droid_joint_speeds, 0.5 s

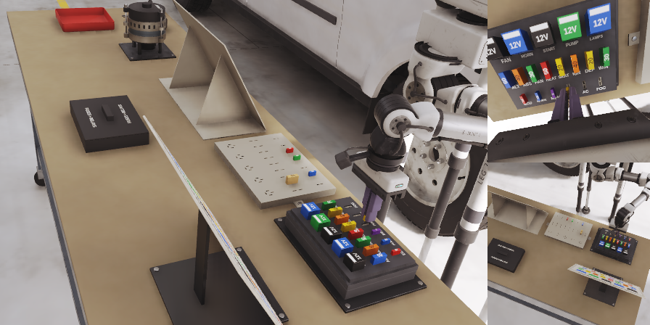R joints -97 98 80 119 78 95 -24, 575 245 58, 0 0 -100, 0 -100 0, 4. Torso joints 589. Base. Camera 1222 896 687, -40 -75 -52, -90 42 9

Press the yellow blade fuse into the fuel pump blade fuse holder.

[0.00, -0.03, 0.05, 0.01, 0.05, -0.03, 0.00, 1.00, 0.000, 0.000, 0.000, 0.000]
